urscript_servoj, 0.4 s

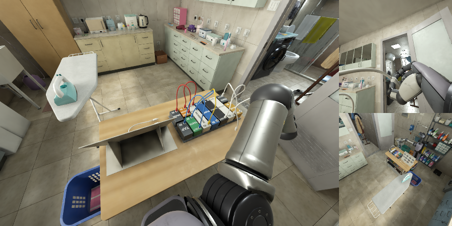R joints 129 51 -69 88 -12 82 88, 264 -733 1062, 89 -40 -22, -18 -76 63, 2, tips 15 27 90, 15 47 91, 6 37 53, -8 37 46. Torso joints 770. Base. Head -28 48. Camera 120 -40 1442, 59 -31 -74, -47 -88 0
servoj([2.2586, 0.8896, -1.1963, 1.5367, -0.2028, 1.4278, 1.5395])
rq_move(247)
set_thumb([0.015, 0.027, 0.090])
set_index([0.015, 0.047, 0.091])
set_middle([0.006, 0.037, 0.053])
set_ring([-0.008, 0.037, 0.046])
set_torso([0.770])
set_base([0.000, 0.000, 0.0000])
set_head([-0.4882, 0.8365])

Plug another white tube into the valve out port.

servoj([2.2553, 0.8903, -1.1941, 1.5346, -0.2016, 1.4269, 1.5402])
rq_move(253)
set_thumb([0.018, 0.045, 0.081])
set_index([0.018, 0.032, 0.081])
set_ring([-0.008, 0.036, 0.047])
set_torso([0.730])
set_base([0.000, 0.000, 0.0002])
set_head([-0.4863, 0.8364])
